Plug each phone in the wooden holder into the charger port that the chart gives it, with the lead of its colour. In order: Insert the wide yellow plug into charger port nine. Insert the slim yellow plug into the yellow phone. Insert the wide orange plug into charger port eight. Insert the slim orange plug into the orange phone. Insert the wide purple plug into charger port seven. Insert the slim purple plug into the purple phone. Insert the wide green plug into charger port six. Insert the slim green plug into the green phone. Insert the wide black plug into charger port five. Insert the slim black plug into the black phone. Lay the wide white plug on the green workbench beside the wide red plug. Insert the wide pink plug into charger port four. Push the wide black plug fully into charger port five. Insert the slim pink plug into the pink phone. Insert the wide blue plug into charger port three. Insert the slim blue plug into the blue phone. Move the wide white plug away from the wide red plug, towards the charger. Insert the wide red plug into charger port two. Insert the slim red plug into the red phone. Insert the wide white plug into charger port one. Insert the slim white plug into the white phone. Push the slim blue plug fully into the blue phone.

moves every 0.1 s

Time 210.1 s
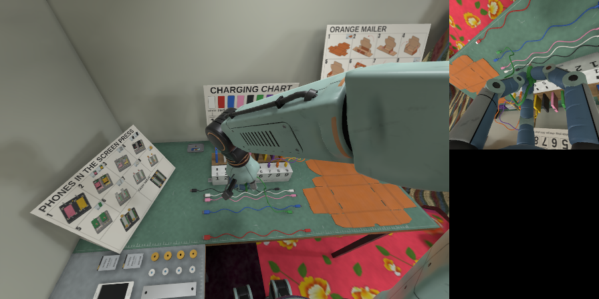C545 R524612323527596505450510586003t500500646i517509643m497509647e546511258

R549462504500500506500i478488486m530476471
R549464504t500525481i477487485m531475470
R548466504t500526481i476487484m531475469
R550468504
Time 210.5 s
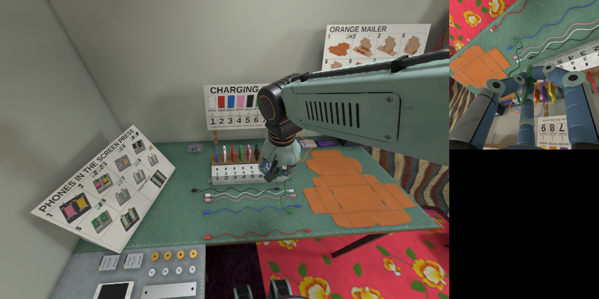C545 R543598324523597505449507586004t500501646i517509643m497509647e554509243

R552471504
R553473506
R554476507
R555482511
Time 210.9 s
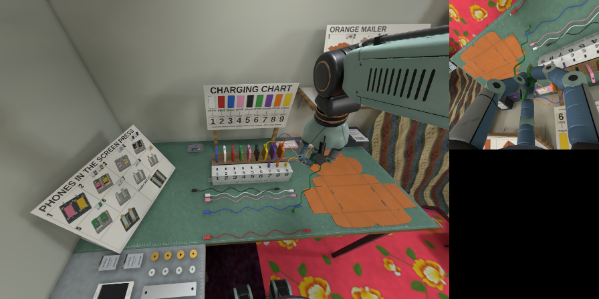C545 R568585327522597505449507586004t500501646i517509643m497510647e551509238

R556488514
R554494517499500498500
R548498518
R542500517500500498500
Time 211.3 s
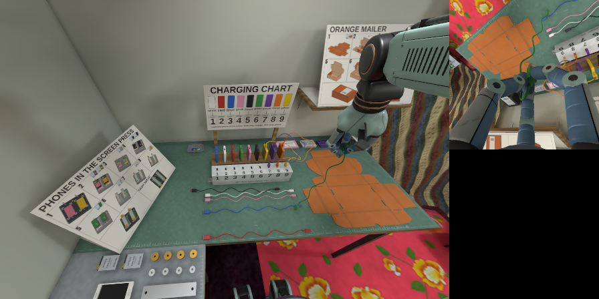C545 R590582333523597504449508586004t500501646i517509643m497510647e550509247

R537501516
R533502514
R529502512
R525501510
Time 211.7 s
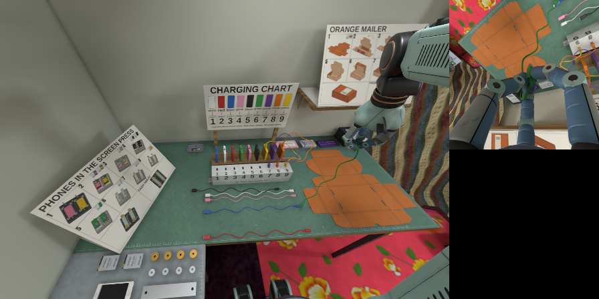C545 R604583339524597505449508586004t500501646i517509643m497510647e553511257

R521500509
R516500507
R512502505
R505509502
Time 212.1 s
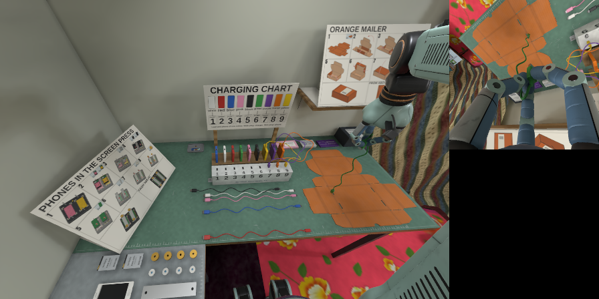C545 R611583342524597505449508586004t500501646i517509643m497510647e556512262

R498516500
R492522500
R486525500
R477523499
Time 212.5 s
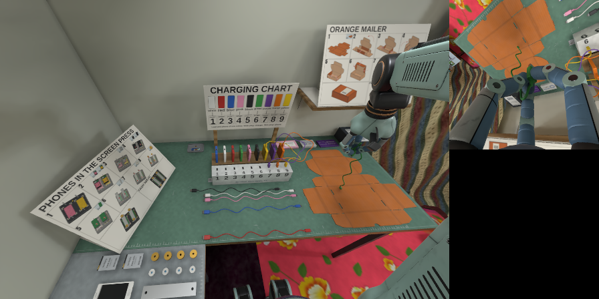C545 R606593341524597505449509586004t500501646i517509643m497510647e556512262

R467521498
R458523498
R453526498
R452529499
